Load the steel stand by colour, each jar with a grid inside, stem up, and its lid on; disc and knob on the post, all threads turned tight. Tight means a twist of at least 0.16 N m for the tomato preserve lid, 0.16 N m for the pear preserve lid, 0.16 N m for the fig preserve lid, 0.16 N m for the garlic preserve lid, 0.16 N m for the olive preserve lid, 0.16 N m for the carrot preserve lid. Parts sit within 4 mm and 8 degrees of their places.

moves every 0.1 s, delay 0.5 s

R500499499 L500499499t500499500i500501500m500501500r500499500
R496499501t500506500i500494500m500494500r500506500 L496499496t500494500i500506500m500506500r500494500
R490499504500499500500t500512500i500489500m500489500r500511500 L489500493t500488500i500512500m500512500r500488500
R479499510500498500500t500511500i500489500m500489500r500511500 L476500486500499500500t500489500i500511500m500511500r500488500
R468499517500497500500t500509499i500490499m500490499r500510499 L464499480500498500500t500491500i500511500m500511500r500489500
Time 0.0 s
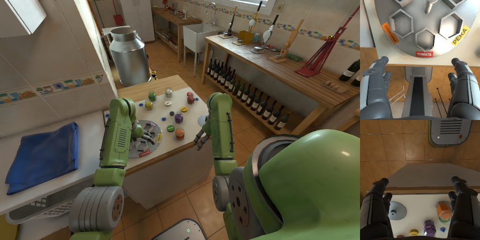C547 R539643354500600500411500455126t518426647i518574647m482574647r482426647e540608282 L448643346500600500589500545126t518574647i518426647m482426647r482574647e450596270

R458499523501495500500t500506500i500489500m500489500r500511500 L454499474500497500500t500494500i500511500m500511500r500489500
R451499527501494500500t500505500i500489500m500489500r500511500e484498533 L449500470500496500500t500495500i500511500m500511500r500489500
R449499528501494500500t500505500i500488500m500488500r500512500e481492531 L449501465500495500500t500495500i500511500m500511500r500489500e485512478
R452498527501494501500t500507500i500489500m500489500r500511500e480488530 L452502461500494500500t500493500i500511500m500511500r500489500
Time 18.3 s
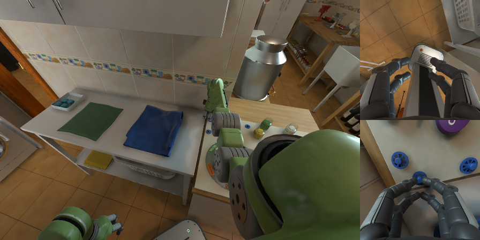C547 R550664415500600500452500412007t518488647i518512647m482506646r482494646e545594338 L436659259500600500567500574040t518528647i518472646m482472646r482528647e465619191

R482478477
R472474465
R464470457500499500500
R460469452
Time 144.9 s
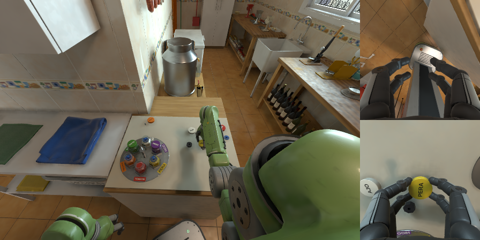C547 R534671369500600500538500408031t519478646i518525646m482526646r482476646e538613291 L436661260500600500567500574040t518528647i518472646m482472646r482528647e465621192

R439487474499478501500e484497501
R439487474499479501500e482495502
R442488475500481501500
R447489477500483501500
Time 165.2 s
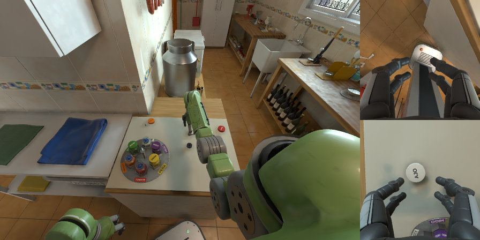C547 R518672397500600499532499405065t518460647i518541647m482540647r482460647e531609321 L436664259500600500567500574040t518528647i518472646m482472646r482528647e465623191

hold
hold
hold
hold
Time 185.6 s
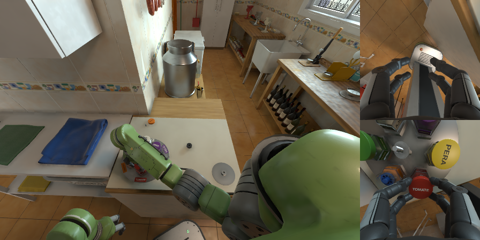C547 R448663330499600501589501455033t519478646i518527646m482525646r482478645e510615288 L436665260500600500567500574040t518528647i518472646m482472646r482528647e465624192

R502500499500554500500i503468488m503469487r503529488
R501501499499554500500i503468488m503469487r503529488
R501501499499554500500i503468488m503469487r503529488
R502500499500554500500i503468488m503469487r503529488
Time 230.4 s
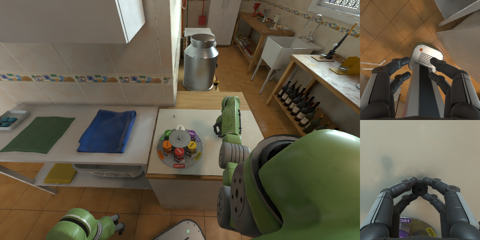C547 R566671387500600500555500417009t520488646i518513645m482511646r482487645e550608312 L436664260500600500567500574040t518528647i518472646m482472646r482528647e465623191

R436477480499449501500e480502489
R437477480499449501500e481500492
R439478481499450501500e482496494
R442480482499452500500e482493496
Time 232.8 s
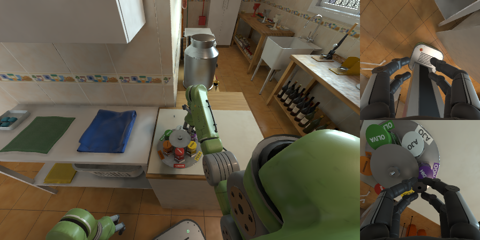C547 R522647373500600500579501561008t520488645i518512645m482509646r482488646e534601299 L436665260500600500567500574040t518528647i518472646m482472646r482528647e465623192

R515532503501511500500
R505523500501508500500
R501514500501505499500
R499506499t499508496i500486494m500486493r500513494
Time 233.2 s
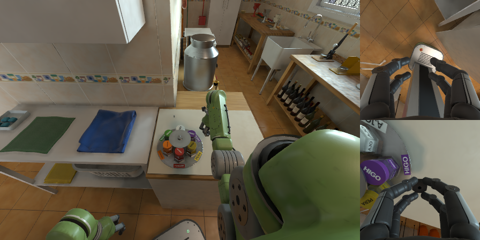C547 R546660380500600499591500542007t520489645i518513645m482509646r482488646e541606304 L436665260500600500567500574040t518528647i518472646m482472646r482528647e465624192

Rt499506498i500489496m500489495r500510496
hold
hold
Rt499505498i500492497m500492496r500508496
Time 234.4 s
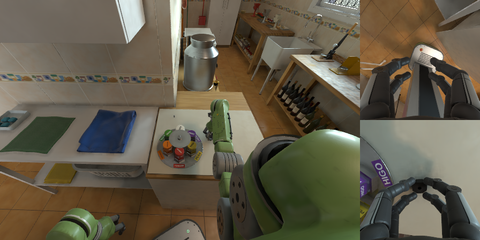C547 R552673382500600500596500527022t519480646i518518646m482517646r482483646e544613305 L436665260500600500567500574040t518528647i518472646m482472646r482528647e465624192

R500497499
R500496499
R500495499
R499494499500501500500
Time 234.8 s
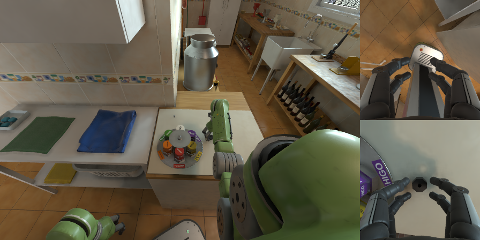C547 R552673382500600500596500527041t519471647i518529646m482528646r482472646e544613305 L436665260500600500567500574040t518528647i518472646m482472646r482528647e465624192

R499494499500502500500
R500495499500508500500
R500495499500515500500
R500495500500527500500
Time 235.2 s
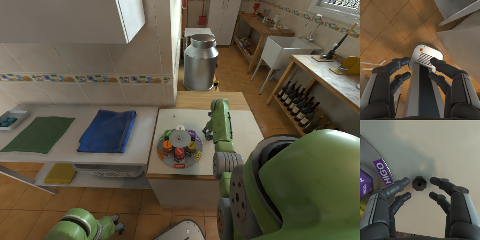C547 R552671382500600500596500527041t519471647i518529646m482528646r482472646e544612305 L436665260500600500567500574040t518528647i518472646m482472646r482528647e465624192

R499496500500536500500
R499497500500539500500
R499497501501537500500
R499499501501528500500
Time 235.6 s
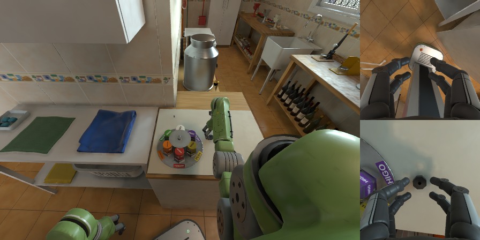C547 R552670382500600500598500520041t519471647i518529646m482528646r482472646e544612305 L436665260500600500567500574040t518528647i518472646m482472646r482528647e465624192

R499500501500518500500
R500500500500509500500
R500499499
hold
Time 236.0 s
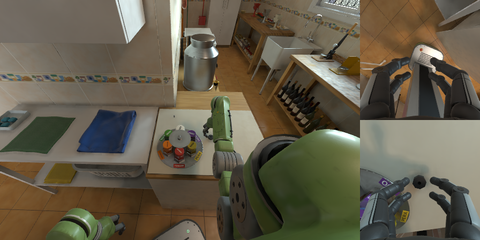C547 R552668382500600500596500471041t519471647i518529646m482528646r482472646e544613306 L436665260500600500567500574040t518528647i518472646m482472646r482528647e465624192

hold
R500504499t500505500i500496500m500495500r500505500
R500509499
R500514498t500505500i500496500
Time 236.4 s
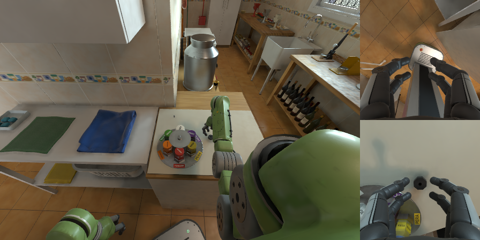C547 R551669383500600500586500450041t519471647i518529646m482528646r482472646e544614307 L436665260500600500567500574040t518528647i518472646m482472646r482528647e465624192

R500515499t500505500i500496500m500496500r500505500
R500513499500501500500t500505500i500496500m500496500r500505500
R500508499t500505500i500496500m500496500
Rt500505500i500496500m500496500r500505500
Rt500505500i500496500m500496500r500505500
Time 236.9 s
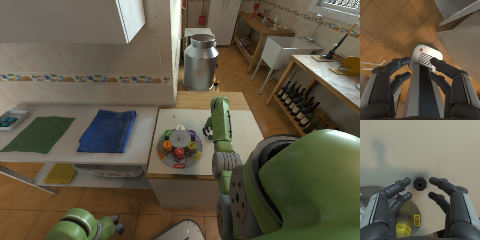C547 R551670383500600500586500450035t519475647i518526646m482525646r482475646e544615307 L436665260500600500567500574040t518528647i518472646m482472646r482528647e465624192

Rt500505500i500496500m500496500
Rt500505500i500496500m500496500r500505500
Rt500505500i500496500m500496500r500505500
Rt500499500i500496500m500501500r500505500
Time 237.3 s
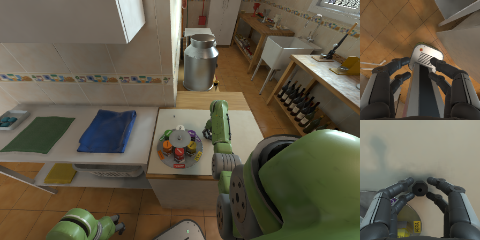C547 R551676383500600500586500449024t519481647i518522646m482521646r482480646e544617306 L436665260500600500567500574040t518528647i518472646m482472646r482528647e465624192

Rt500503499i500497499m500496499r500503499
Rt500508496i500490496m500488495r500510495
R500498499t500514494i500483493m500480492r500517492
R500493499t500514494i500482492m500480491r500519491
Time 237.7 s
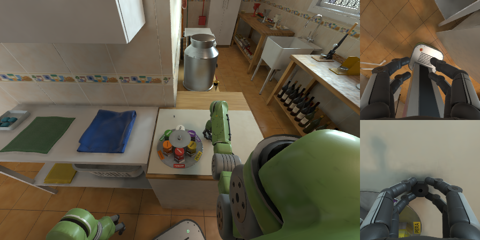C547 R551676383500600500586500449014t519487647i518517646m482517647r482485647e544617306 L436665260500600500567500574040t518528647i518472646m482472646r482528647e465624192

R498485499500499500500i500482492r500518492
R493472497500496500500
R486462495500492500500
R473458491500486500500t499511494m500482492
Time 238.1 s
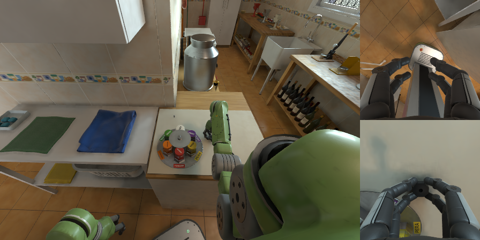C547 R551676383500600500586500449011t519489646i518516646m482516646r482487646e544617306 L436665260500600500567500574040t518528647i518472646m482472646r482528647e465624192

R461460487500480500500
R451466484499474500500
R446472482499468500500
R443478482499463500500
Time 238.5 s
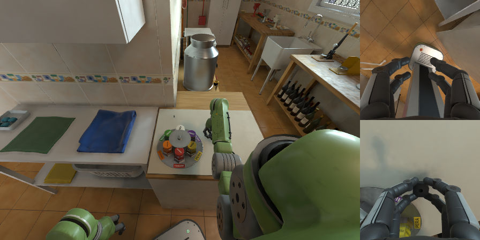C547 R550670382500600500587500451008t519490646i518514646m482514646r482488646e543615306 L436665260500600500567500574040t518528647i518472646m482472646r482528647e465623191

R444482482499461500500
R448485483499463501500e484492494
R453487484499466501500e486492496 Le500502500
R464490488500472501500e489495498
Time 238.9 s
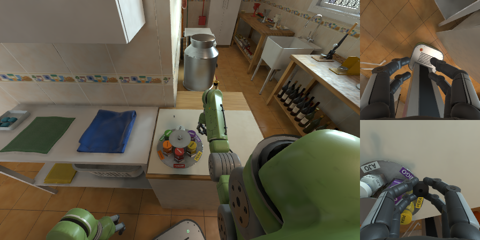C547 R536655378500600501597500475007t520491645i518514645m482514645r482489646e539609303 L436665260500600500567500574040t518528647i518472646m482472646r482528647e465624192

R474493491500478501500e492499499
R485499494500485501500
R492502497500491500500
R498502499500496500500
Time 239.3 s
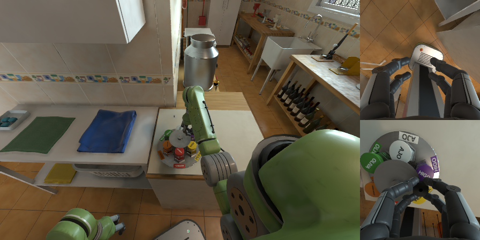C547 R514647371501600500596499527007t520491645i518514645m482513645r482489646e532603299 L436665260500600500567500574040t518528647i518472646m482472646r482528647e465623192

hold
hold
hold
hold
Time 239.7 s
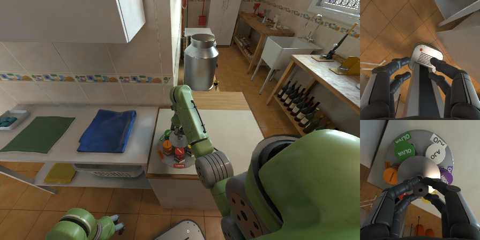C547 R502644368500600500582500557007t520491645i518514645m482513645r482489646e528602298 L436664260500600500567500574040t518528647i518472646m482472646r482528647e465624192

hold
hold
R501500499
hold
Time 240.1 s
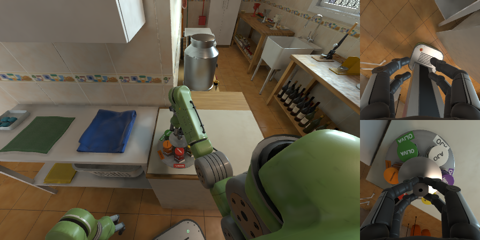C547 R501644368500600500580500560007t520491645i518514645m482513645r482489646e528602298 L436664260500600500567500574040t518528647i518472646m482472646r482528647e465624192

Rt498510496i501483493m501483493r501517492
Ri501483493m501483493r501517492
R500499498i501483493m501483493r501517492
R500501498i501483493m501483493r501517492
R500503498i501483492m501483492r501517491
R500505498i501483492m501483492r501517491
R500507498i501483492m501483493r501517492
R500509499i501483492m501483493r501517492
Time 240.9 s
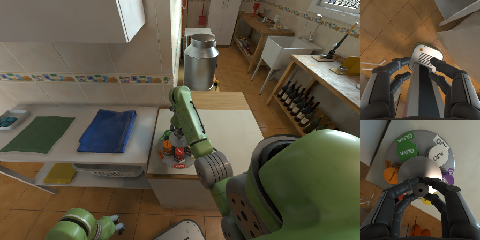C547 R501645368500600500580500560007t520491646i518514645m482513645r482489646e528602298 L436664260500600500567500574040t518528647i518472646m482472646r482528647e465624192

R501510499i502483493m502483493r502517492
R501511499499500500500i502483493m502483493r502517492
R500512499499502500500i502483493m502483493r502517492
R500512499498511500500t499511495
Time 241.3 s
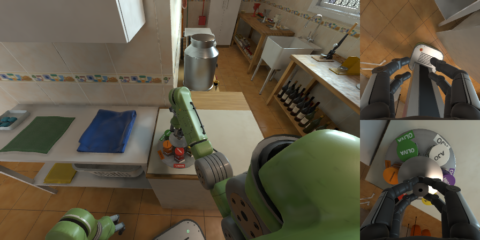C547 R501646367500600500580500560007t520490646i518514645m482513645r482489645e528603298 L436664260500600500567500574040t518528647i518472646m482472646r482528647e465624192

R500512499498522500500
R501512500498537500500
R501510500498549500500e500509501
R501503498499554500500e499506501
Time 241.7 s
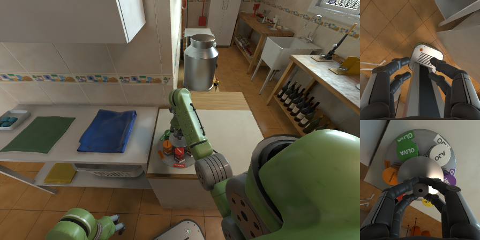C547 R501647368500600501580499560007t520491645i518514645m482513645r482489645e528605299 L436664260500600500567500574040t518528647i518472646m482472646r482528647e465624193

R501503498500555499500 Le500496499
R501503499500556499500e499505501
R501503499499556500500e500502500
R501503499499555500500e500500500
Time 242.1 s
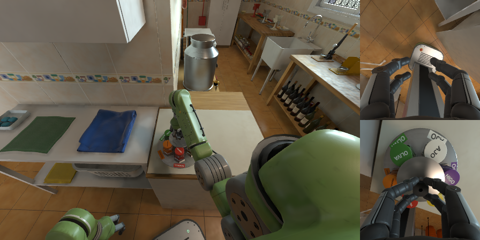C547 R501649368500600500594500534007t520491645i518514645m482513645r482489645e528607298 L436664260500600500567500574040t518528647i518472646m482472646r482528647e465624192

R501503499500555500500
R501503499500556500500e500502499 Le500501500
R501503499500556500500e500501499
R501503499499556500500e500500500
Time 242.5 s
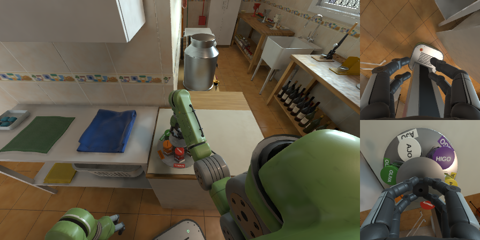C547 R501649368500600501591500460007t520491645i518514645m482513645r482489645e528609299 L436664260500600500567500574040t518528647i518472646m482472646r482528647e465623192

R501503499499555500500e500502500
R501503499499555500500e500502500
R501503499500556500500e501501499
R501503499500556500500e501501498
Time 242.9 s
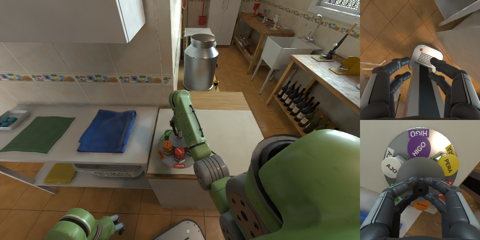C547 R501649368500600501537501407007t520491645i518514645m482513645r482489645e528610299 L436664260500600500567500574040t518528647i518472646m482472646r482528647e465623192

R501503498500555500500e500502499
R501503499499555500500e500502500
R501503499499556500500e500502500
R501503498500556500500e500503499
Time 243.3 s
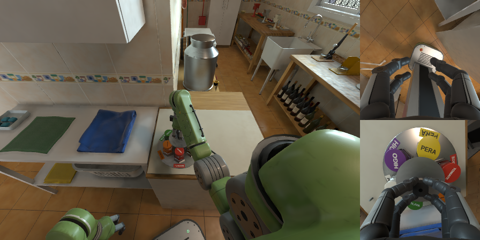C547 R501649368500600500461500408007t520491645i518514645m482513645r482489645e528609300 L436664260500600500567500574040t518528647i518472646m482472646r482528647e465623192

R501503498500556500500e500503499
R501503498500555500500e501502499
R501503498499555500500e500501499
R501503498499556500500e500502499
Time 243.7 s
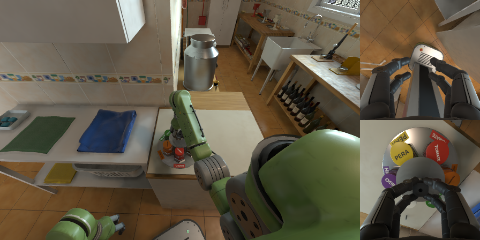C547 R501649368500600500408500462007t520491645i518514645m482513645r482489645e528609299 L436664260500600500567500574040t518528647i518472646m482472646r482528647e465623192

R501503498500556500500e500502499
R501503498500556500500e500502498
R501503498500555500500e500501499
R501503498500555500500
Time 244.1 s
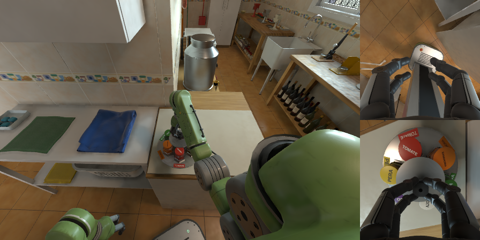C547 R502649368500600500407500538007t520491645i518514645m482513645r482489645e528610299 L436664260500600500567500574040t518528647i518472646m482472646r482528647e465623192

R501503498500554500500e499507502
R501503499499549500500
R501503498499541500500
R501503498500530500500
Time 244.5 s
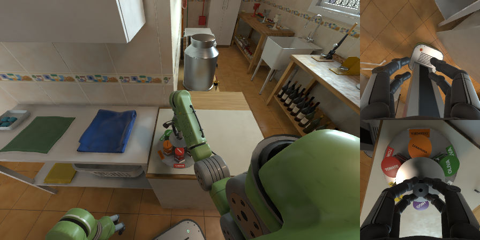C547 R501649368500600500461500592007t520491645i518514645m482513645r482489645e528610299 L436664260500600500567500574040t518528647i518472646m482472646r482528647e465623192

R501503498500519500500
R501503498499510500500
hold
hold
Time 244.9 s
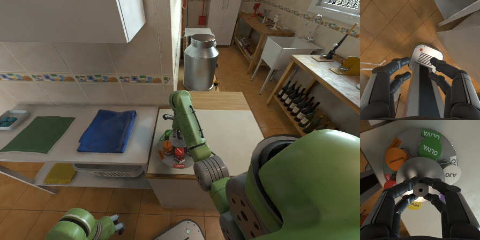C547 R501649367500600500533500595007t520491645i518514645m482513645r482489645e528611299 L436664260500600500567500574040t518528647i518472646m482472646r482528647e465623192

R502502498t499509496i500487495m500487495r500512495
R502501498t500503499i500495499m500495499r500504499
R502500499t500499500i500501500m500501500r500499500
R502499499t500499500i500501500m500501500r500499500
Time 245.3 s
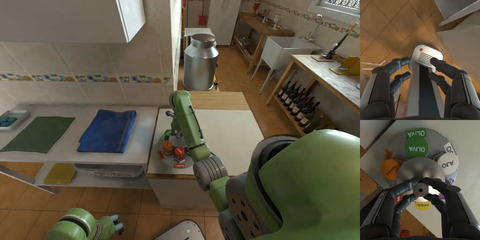C547 R501649367500600500560500580007t520491645i518514645m482513645r482489645e527613300 L436664260500600500567500574040t518528647i518472646m482472646r482528647e465623192

R501499500500498500500t499498500i500502500m500502500r500499500
R501499500500493500500t499498500i500502500m500502500r500498500
R501499499500481500500t499492500i500506500m500506500r500495500
R501499499500469500500t499488500i500508500m500509500r500491500
R501499499501457500500t498488500m500507500r500491500
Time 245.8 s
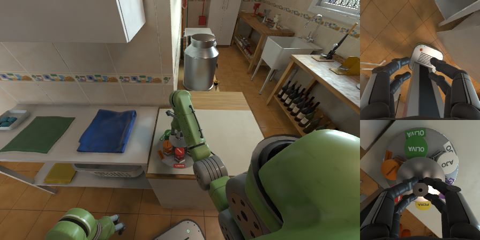C547 R501649367500600500560500580010t521489646i518515646m482514646r482487646e528613300 L436664260500600500567500574040t518528647i518472646m482472646r482528647e465623192

R500499499500448500500t499495501i500503501m500503501r500495501
R500499499500444500500t499500501i500500501
R500499499500444500500
R501500499500444500500t500501500
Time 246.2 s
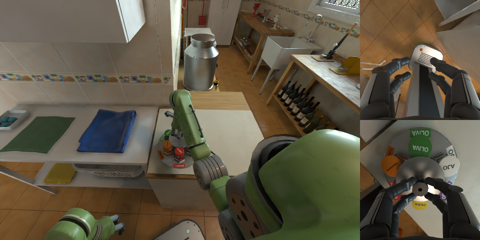C547 R501649367500600499545500589020t520484646i518520646m482518646r482483646e527612300 L436664260500600500567500574040t518528647i518472646m482472646r482528647e465623192

R501500499500444500500
R500499499500444500500
R500499499500444500500
R500499499500443500500e500498499
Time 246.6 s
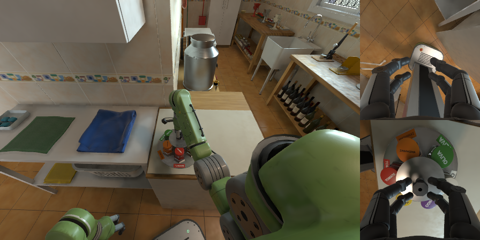C547 R501649368500600500474500596031t518476647i518524647m482523647r482477647e528609299 L436664260500600500567500574040t518528647i518472646m482472646r482528647e465623192

R501500499500444500500e500502500
R501499499500444500500
R500499499500444500500e500498500
R500499499500444500500e500501501
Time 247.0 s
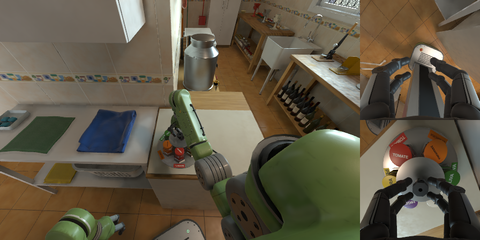C547 R501649367500600500413501549030t518477647i518523647m482523647r482477647e528605298 L436664260500600500567500574040t518528647i518472646m482472646r482528647e465623192

R500499499500444500500e500502501
R501499499500443500500e500500501
R501500499500443500500e500501501
R500500499500443500500
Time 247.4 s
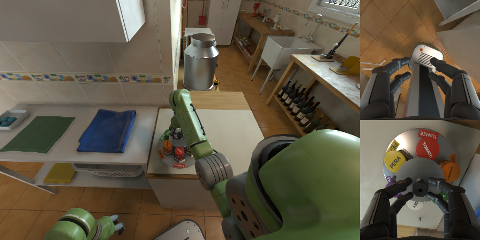C547 R501648367500600500404500471030t518477647i518523647m482523647r482477647e528603297 L436664260500600500567500574040t518528647i518472646m482472646r482528647e465623192

R500499499500444500500
R500499499500444500500
R501500499500444500500
R500500499500443500500
